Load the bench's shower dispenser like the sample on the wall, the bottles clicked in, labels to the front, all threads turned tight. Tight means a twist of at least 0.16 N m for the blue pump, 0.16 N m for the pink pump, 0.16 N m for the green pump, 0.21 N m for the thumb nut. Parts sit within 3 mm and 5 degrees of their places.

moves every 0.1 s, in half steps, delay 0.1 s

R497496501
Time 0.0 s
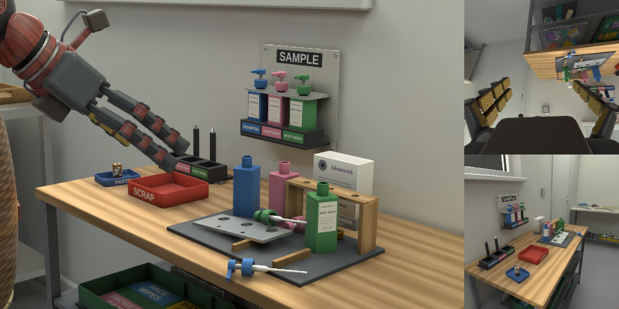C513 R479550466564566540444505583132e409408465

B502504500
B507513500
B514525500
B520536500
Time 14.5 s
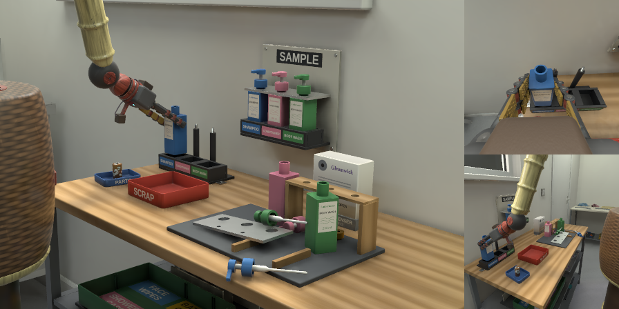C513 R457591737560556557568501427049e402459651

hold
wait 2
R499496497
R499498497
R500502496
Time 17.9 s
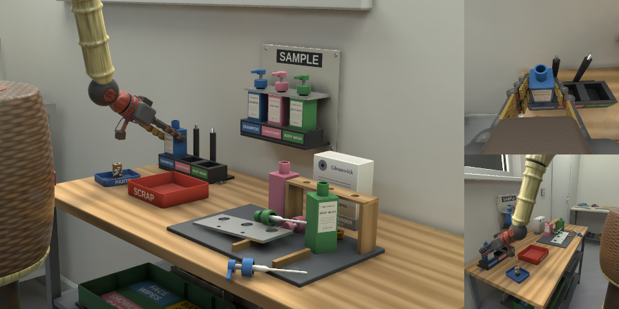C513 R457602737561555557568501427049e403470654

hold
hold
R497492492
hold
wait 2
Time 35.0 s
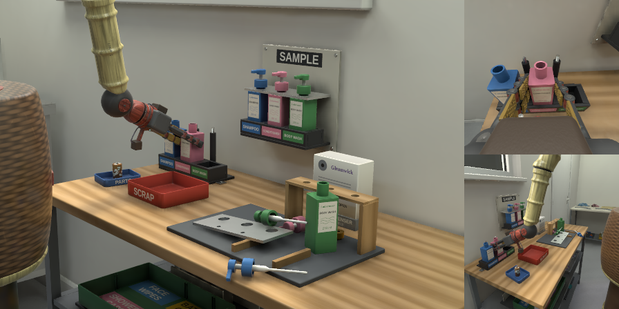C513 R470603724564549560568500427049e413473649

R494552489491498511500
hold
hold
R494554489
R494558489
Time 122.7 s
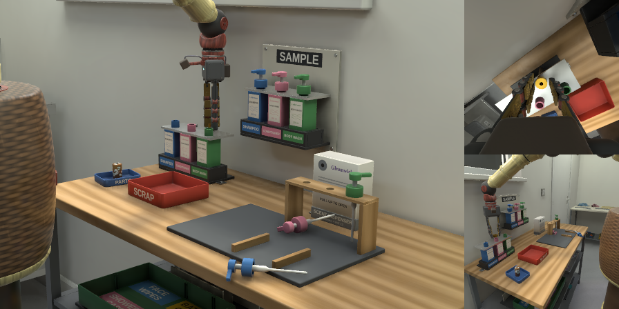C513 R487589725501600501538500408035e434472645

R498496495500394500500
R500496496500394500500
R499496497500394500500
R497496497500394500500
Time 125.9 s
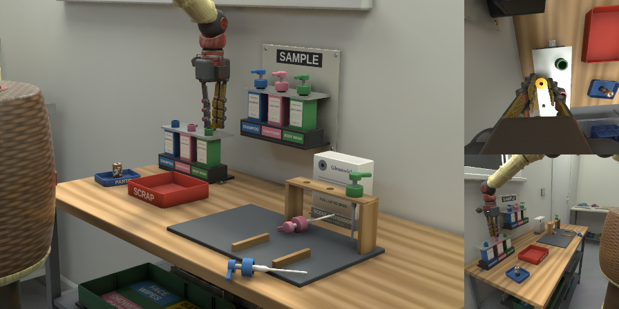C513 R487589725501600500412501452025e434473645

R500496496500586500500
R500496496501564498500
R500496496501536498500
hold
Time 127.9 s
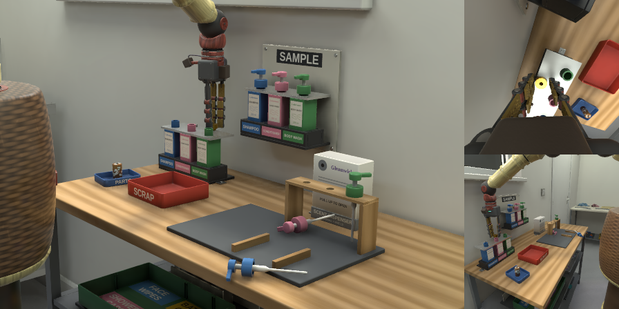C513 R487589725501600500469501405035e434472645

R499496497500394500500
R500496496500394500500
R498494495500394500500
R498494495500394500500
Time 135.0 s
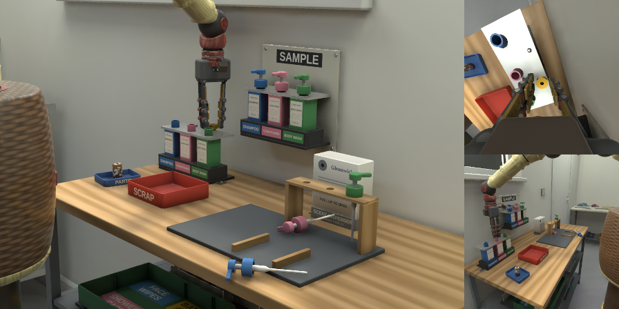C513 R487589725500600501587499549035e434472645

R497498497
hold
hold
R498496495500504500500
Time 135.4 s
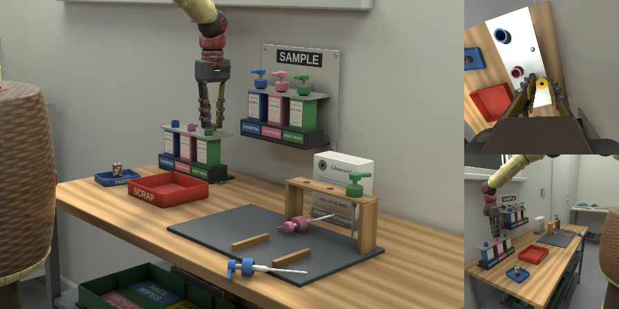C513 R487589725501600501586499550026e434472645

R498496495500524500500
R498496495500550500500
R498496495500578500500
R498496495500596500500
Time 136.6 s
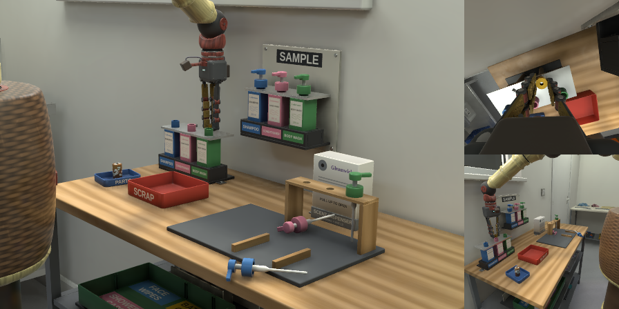C513 R487589725501600500534500406025e434473645

R498496495502606501500
R498496495502606501500
R498496495502606501500
R498496495500606500500
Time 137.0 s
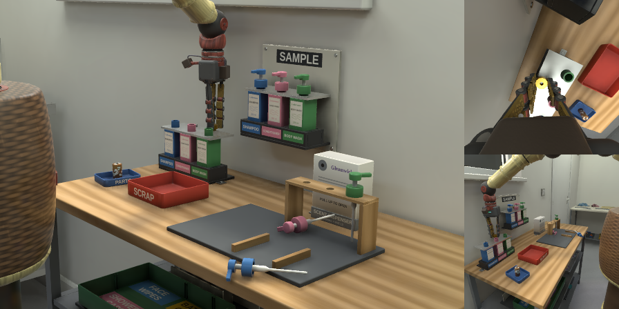C513 R487589725501600500456500410025e434473645

R497496497500606500500
R497496497500604500500
R497496497500588500500
R498496495500564500500
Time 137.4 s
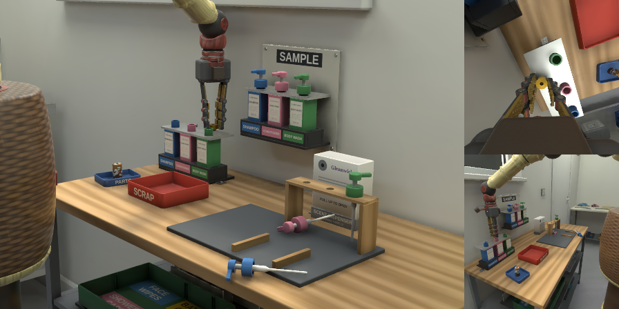C513 R487589725501600500405501469025e434474645

R498496495500534500500
R498496495500512500500
hold
hold
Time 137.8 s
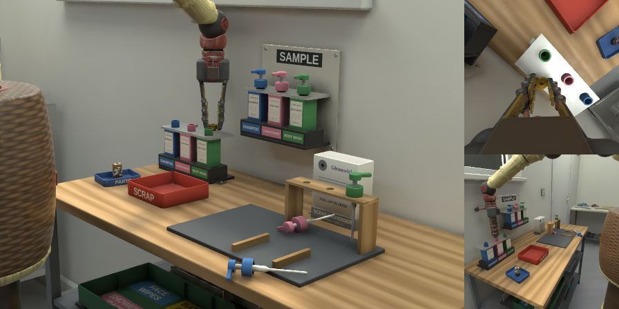C513 R487589725500600500400500499025e434474645

R497494497500500500510
hold
hold
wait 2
R498494495501496498500
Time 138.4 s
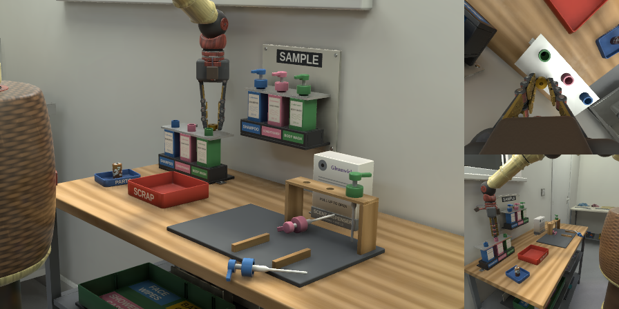C513 R487589725500600500400500499031e434473645

R500496496500474500500
R499496497500450500500
R499498497500424500500
R499496497500404500500
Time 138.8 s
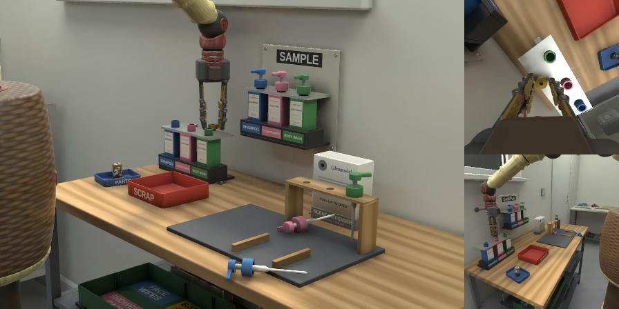C513 R487589725501600500404501473035e434474645

R498496495500396500500
R498494495500394500500
R498494495500392500500
R500496496500392500500
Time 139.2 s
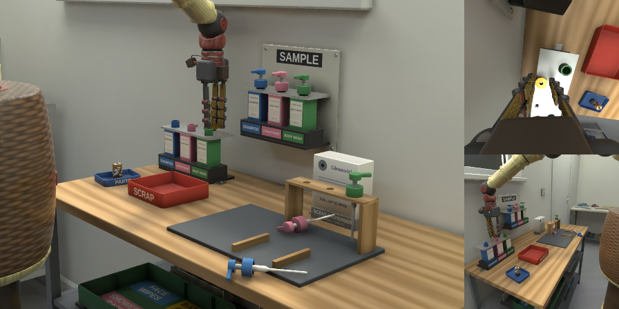C513 R487589725501600500451501413035e434473645

R500496496500394500500
R499496497500394500500
R497496497500394500500
R497496497500394500500
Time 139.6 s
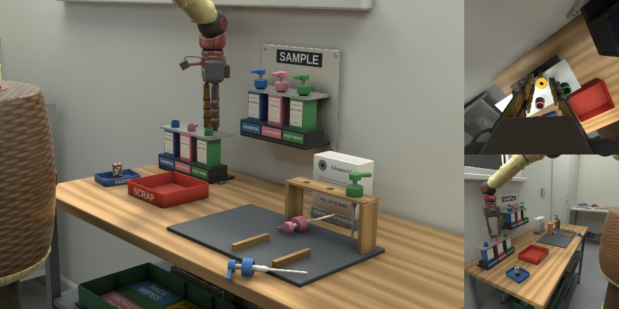C513 R487589725501600500529500404035e434473645

R500496496500394500500
R500496496500394500500
R498496495500394500500
R497494497500392500500
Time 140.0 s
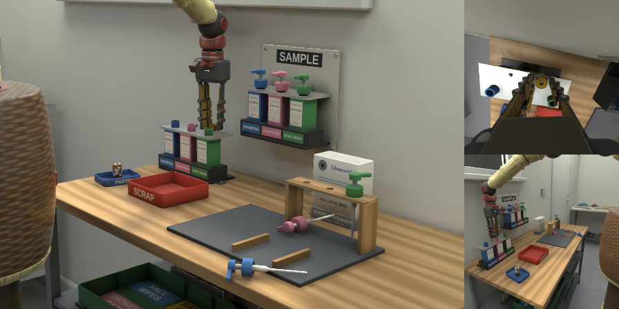C513 R487590725501600501589499455035e434473645

R499494497500392500500
R499496497500398500500
R498496495500414500500
R498494495500436500481
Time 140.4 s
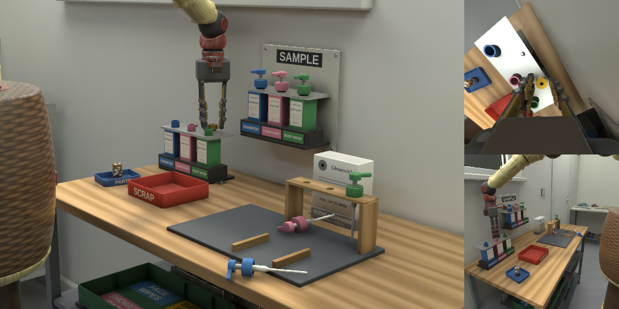C513 R487589725501600501593499537035e434473645

R497494497500464500500
R499496497
hold
hold
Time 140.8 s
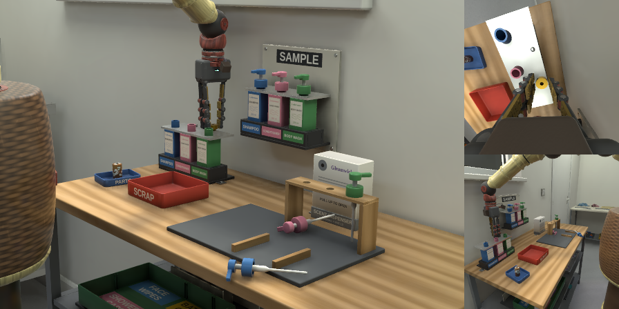C513 R487589725501600500586499551029e434473645

R496496494
R496496494500504500500
R496496494500524500500
R496496494500550500500
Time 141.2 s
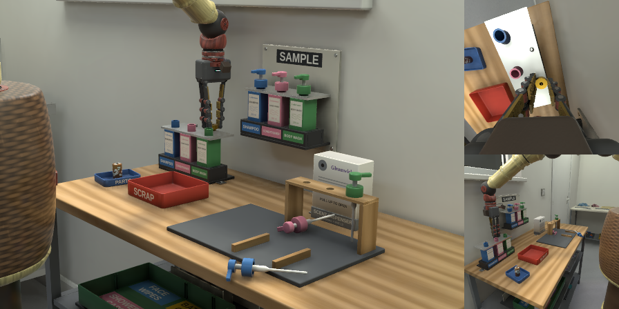C513 R487589725501600500588499548025e434473645

R496496494500578500500
R496496494500598500500
R496496494500606500500
R496496494500608500500
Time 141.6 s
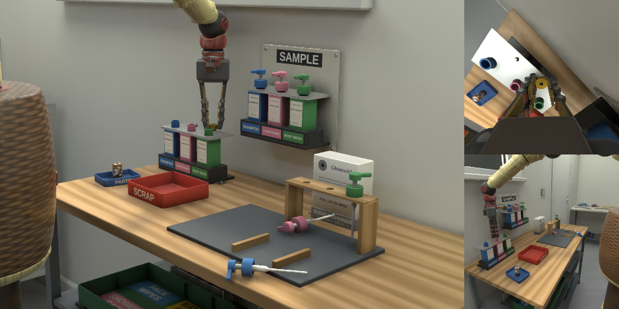C513 R487589725501600500599499489025e434473645

R495496496500610500500
R495496496500610500500
R495496496500608500500
R495496496500608500500
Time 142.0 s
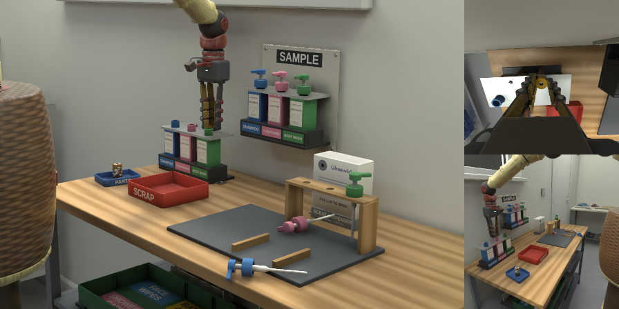C513 R487589725501600500553500415025e434473645

R497496497501608498500
R497496497501608498500
R497496497500608500500
R497496497502608501500
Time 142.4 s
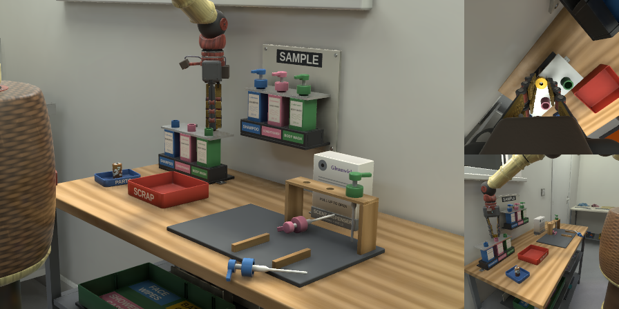C513 R487589725501600500485500401025e434473645

R497496497502608501500
R497496497502608501500
R497496497500606500500
R497496497500604500500
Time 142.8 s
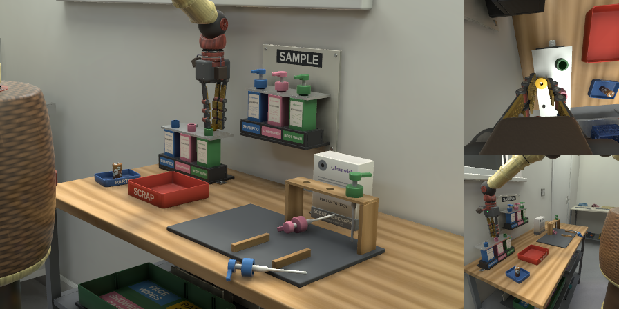C513 R487590725501600500418501443025e434473645

R499496497500588500500
R499496497500564500500
R499496497501534498500
R499496497501512498500
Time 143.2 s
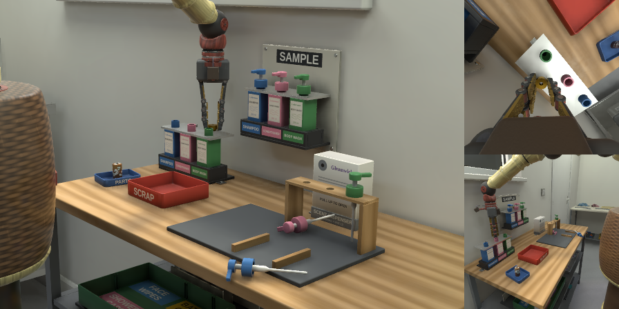C513 R487590725501600500400501498025e434474645

hold
hold
R499494497500500500510
hold
hold
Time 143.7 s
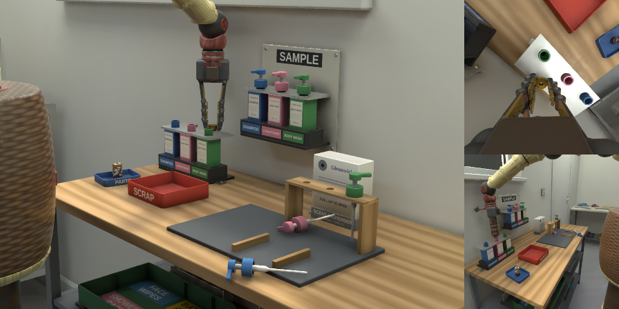C513 R487590725500600500400500500025e434474645

hold
hold
R498494495501496498500
R498496495501474498500
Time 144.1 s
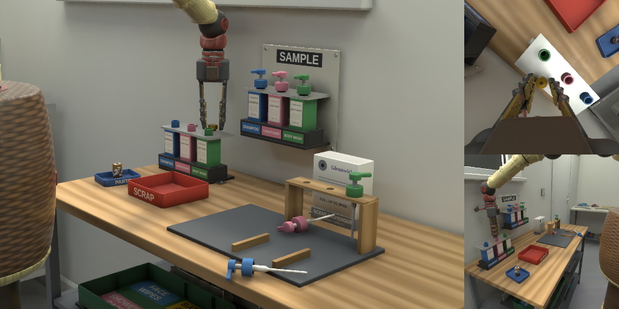C513 R487589725500600500400500500035e434474645

R498498495500450500500
R496500494499424502500
R498498495500404500500
R500496496500394500500
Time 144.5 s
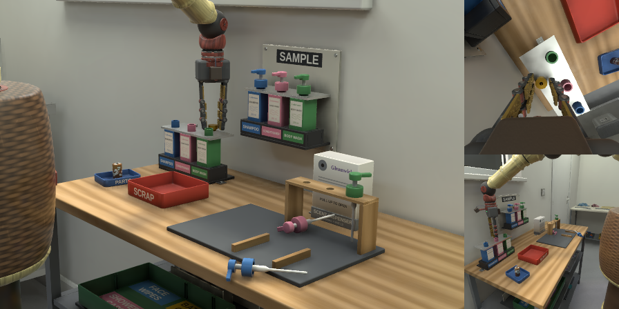C513 R486590725501600500406501465035e434474645

R498494495500392500500
R498496495500394500500
R497496497500394500500
R499496497500394500500
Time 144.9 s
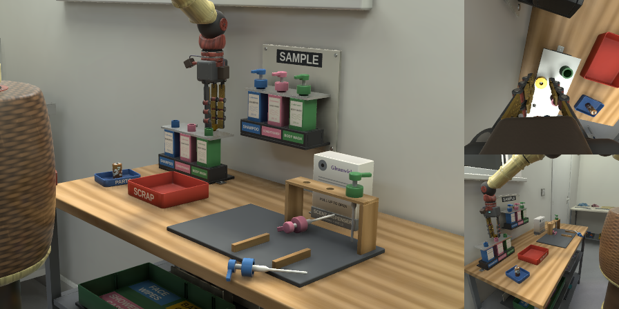C513 R487590725501600500469501405035e434473645

R499494497500394500500
R500496496500394500500
R498496495500394500500
R498496495500394500500
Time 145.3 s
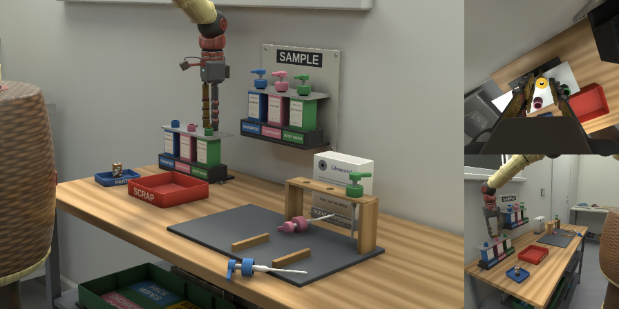C513 R487590725501600500538500408035e434473645

R499494497500392500500
R499494497500392500500
R499496497500394500500
R498496495500394500500
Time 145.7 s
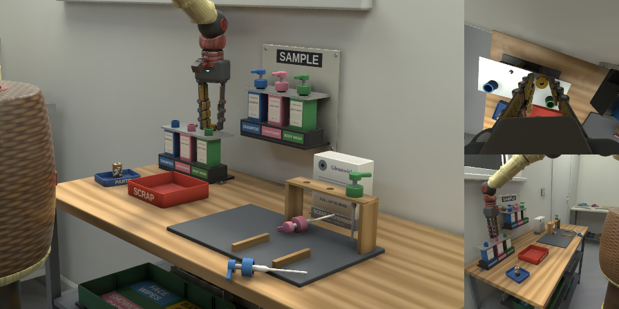C513 R487590725501600501596499474035e434473645

R498496495500398500500
R498494495500414500500
R499494497500436500481
R499494497500464500500
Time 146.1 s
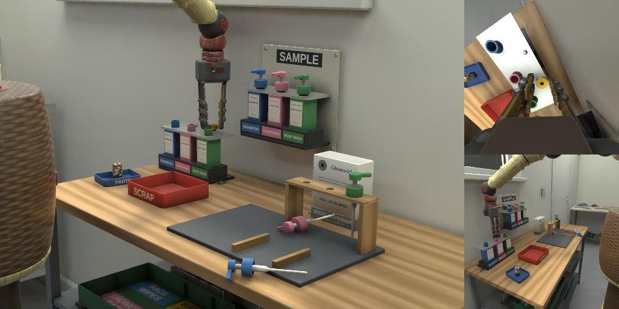C513 R487590725500600501593499536035e434473645

R497498497
hold
R498496495
hold
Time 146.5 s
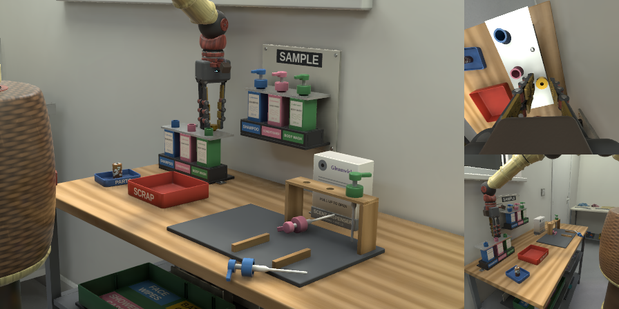C513 R487590725500600500586500551033e434474645

R498494495500504500500
R496496494500526500500
R496496494500552500500
R496496494500578500500
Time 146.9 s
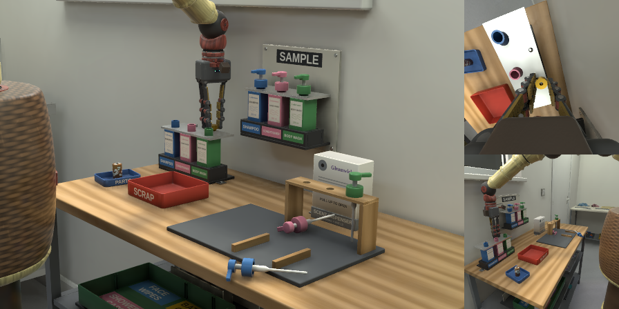C513 R487590725501600501592499539025e434473645

R496496494500600500500
R496496494500610500500
R496496494500610500500
R495496496500610500500
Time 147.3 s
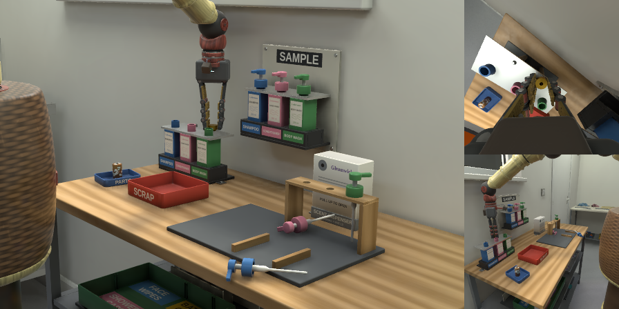C513 R487590725501600500597499477025e434473645

R495496496500612500500
R495496496500612500500
R495496496500610500500
R497496497500610500500
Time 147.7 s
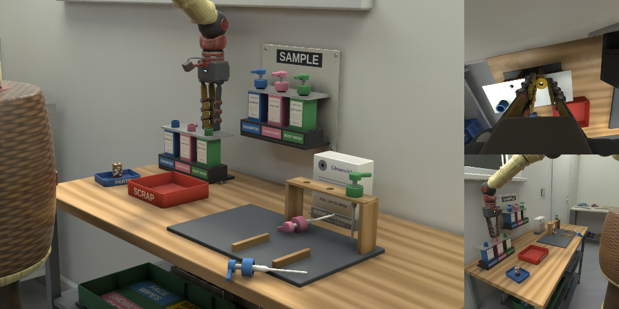C513 R487590725501600500539500408025e434473645

R497496497500610500500
R497496497500612500500
R497496497500608500500
R497496497501598498500
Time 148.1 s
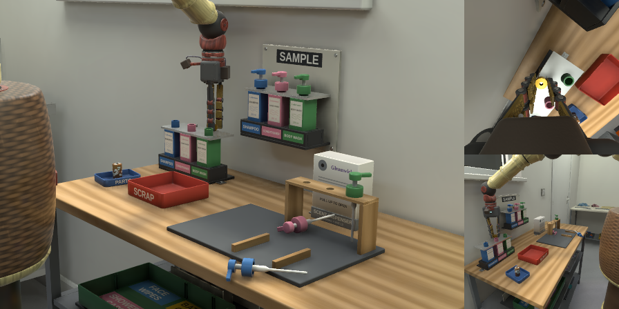C513 R487590725501600500468500405025e434474645

R497496497501586498500
R497496497502568501500
R497496497502552501500
R500496496500536500500
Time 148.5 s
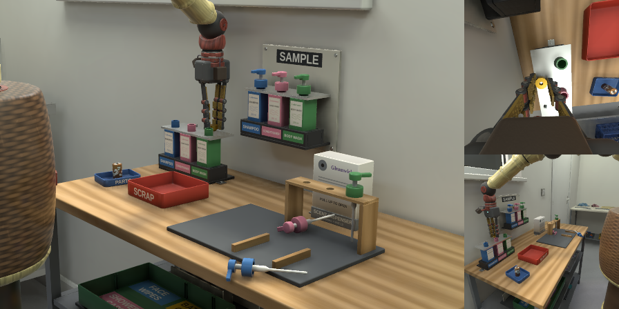C513 R486590725501600500418501443025e434474645

R498496495500524500500
R499496493500514500500
hold
hold
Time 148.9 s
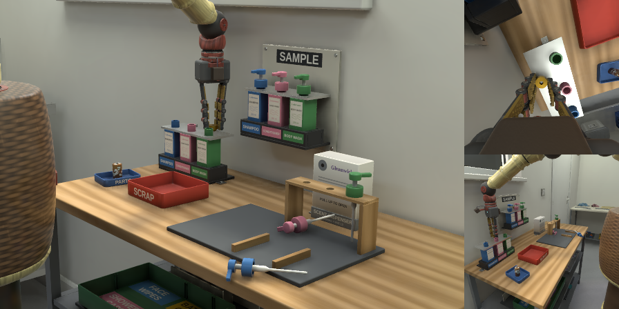C513 R486590726501600500408501460025e434473645

R499496493500508500500
R499496493500516500500
hold
hold
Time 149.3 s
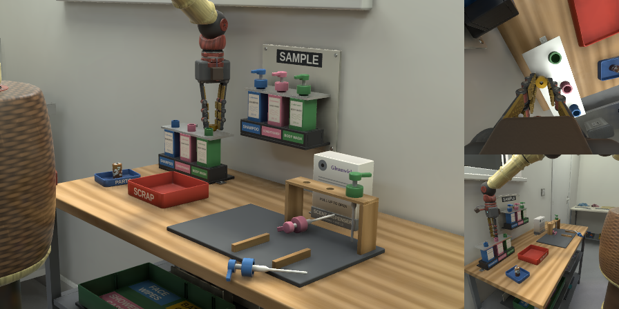C513 R487590726501600501406501466025e434473645

hold
R498496495500500500500
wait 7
R498496495500500500510
hold
hold
hold
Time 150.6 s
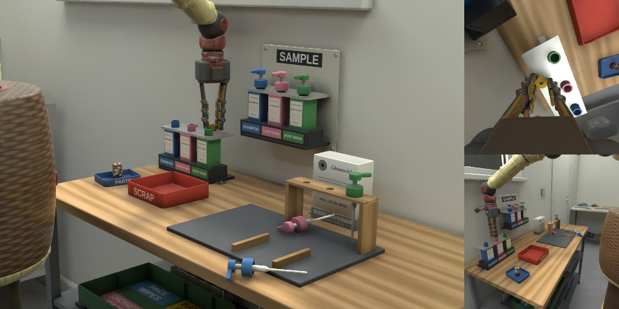C513 R487590726501600501406501466025e434473645

hold
hold
hold
hold
hold
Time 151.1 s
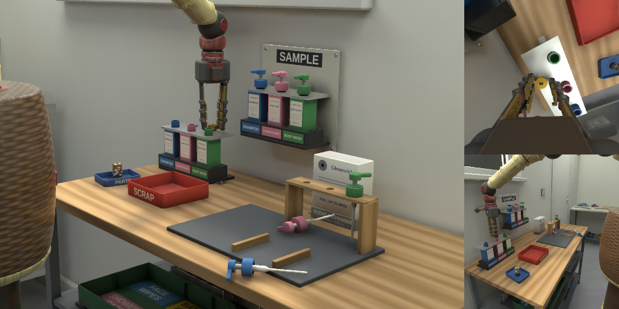C513 R486590725501600501406501466035e434474645

hold
R498494495500502500500
R498492495
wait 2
R497492497
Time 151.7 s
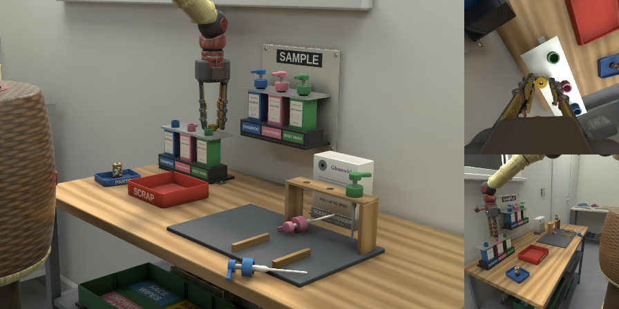C513 R486589725501600500406501467035e434473645

R498474495
R500454496
R500438496
R498434488500498500500
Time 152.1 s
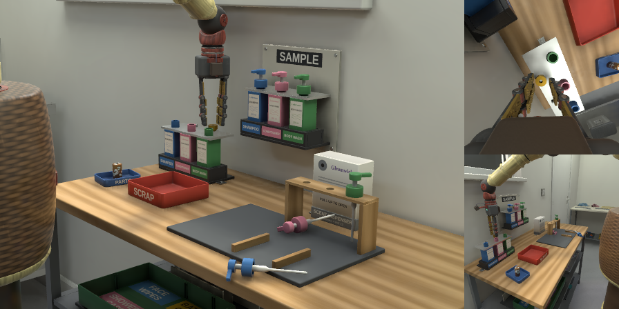C513 R486585725501600500406501467035e434470644

R496444464497490497500
R491460433493482491500
R489482411493474486500
R490500398492468484500
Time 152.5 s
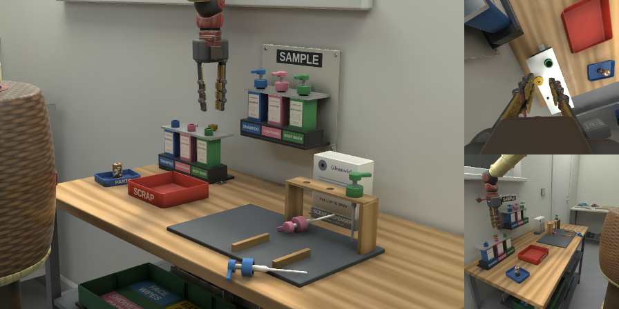C513 R486574718504600499408503460035e431456640

R496512390489464485500
R503514393489460485503
R509516394490458487500
R514516393492460488500
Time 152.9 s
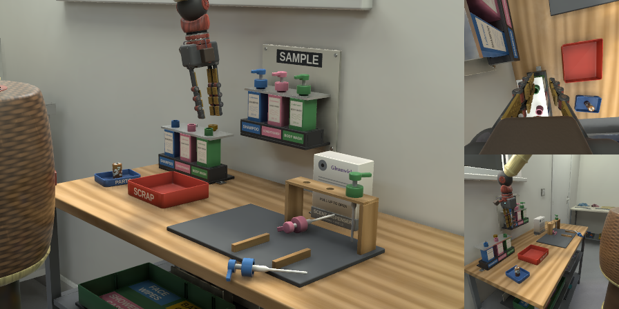C513 R485576696517598495423511437035e427442631

R516516394493460491500
R516516394493460491500
R519516397495460491500
R520516398498462495500
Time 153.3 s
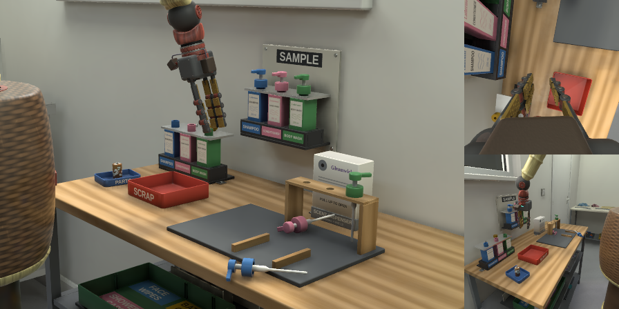C513 R489581673526596497447512416038e428435621

R521516396500464496500
R521516396502464496500
R522516399503466497500
R525516398505468498500
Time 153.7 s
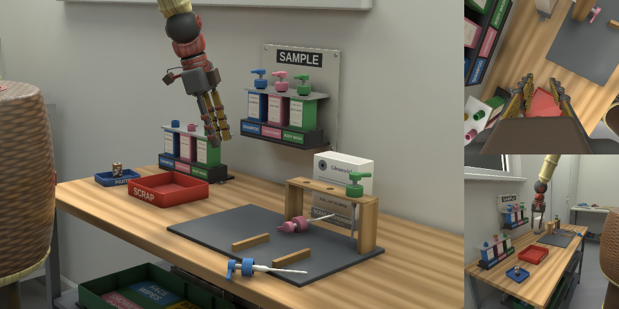C513 R494585651529595506474514404038e432431608

R527516399508470497500
R530516400508472497503
R530516400510474498500
R530516400512474496500e567510428
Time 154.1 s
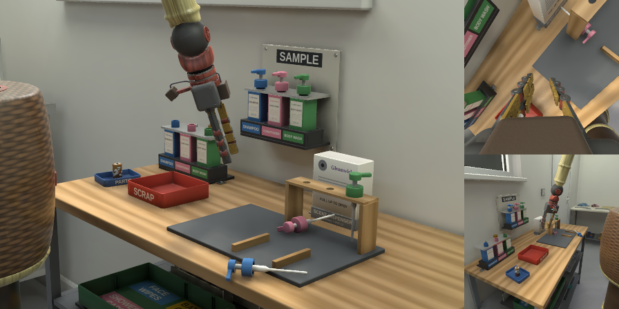C513 R501590627528594519500520402038e446430590

R532516401513474495500e557522415
R534516402516474492500
R538516403518472488500
R542516405519470486500
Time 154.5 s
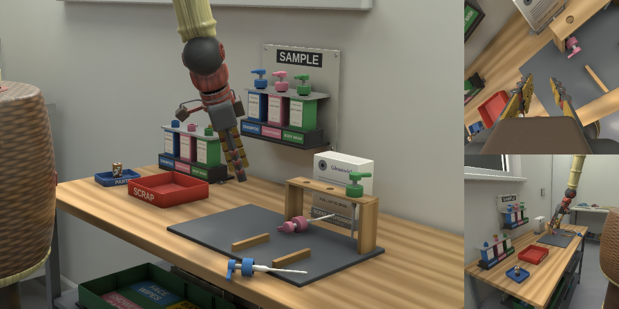C513 R508594608527590533518529406041e454433575

R548516410519468484500
R552516416518468482500
R558518422517470481500
R561520436511474483500
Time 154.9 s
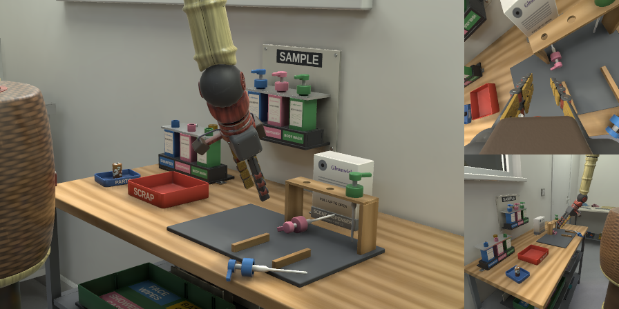C513 R520599586526580555547539421041e467447547

R548524468507484488500
R529526497503492493500
R512516507
hold
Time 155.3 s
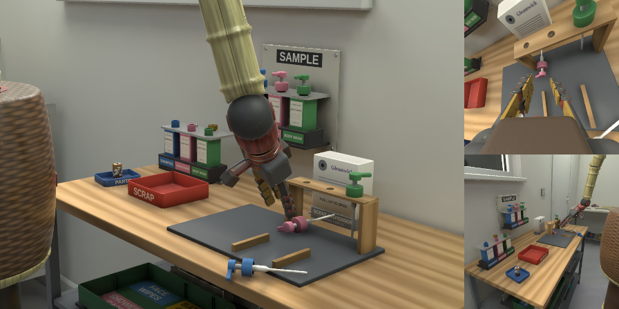C513 R529604579524575562558540429041e471456541

hold
hold
hold
hold
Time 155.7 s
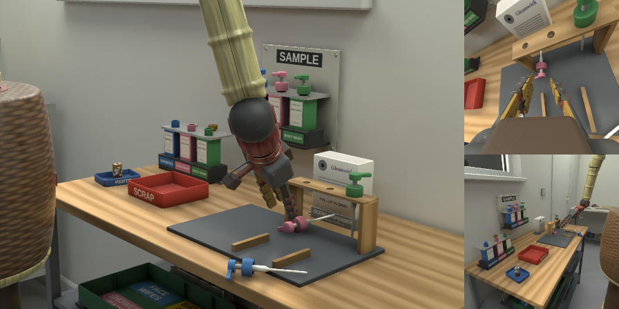C513 R530605579525575561558539429041e472457541

R498498506
R497498507
hold
hold
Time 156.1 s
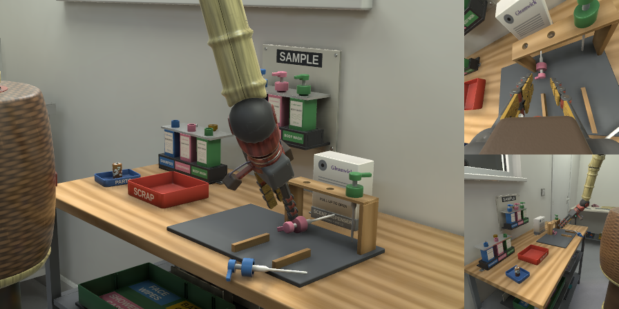C513 R530605580525575561558539429041e472457542

R499500502
R503516514
R509534530498500499500
R512546539
